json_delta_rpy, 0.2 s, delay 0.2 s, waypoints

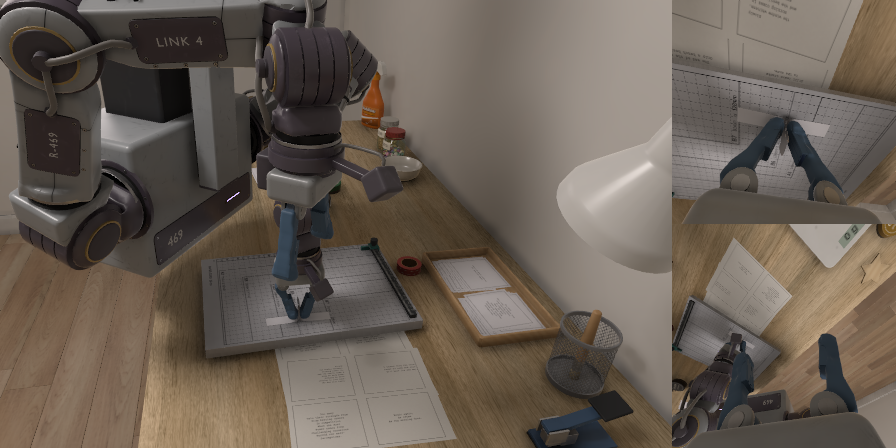R 358 -219 1043, 0 0 -100, 0 -100 0, 72. L 261 -31 792, 0 0 -100, -84 -54 0, 2. Base. Camera 544 -619 1317, -31 82 -49, 92 38 5

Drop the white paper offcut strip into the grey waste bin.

{"right": {"position": {"x": 0.1, "y": 0.2, "z": 0.1}}, "left": {"position": {"x": 10.9, "y": 26.1, "z": 80.0}, "rotation": {"roll": 0.2, "pitch": 0.3, "yaw": 0.7}, "grip": 0.06}, "base": {"forward": 0.0, "left": -0.1, "turn_left": 0.0}}
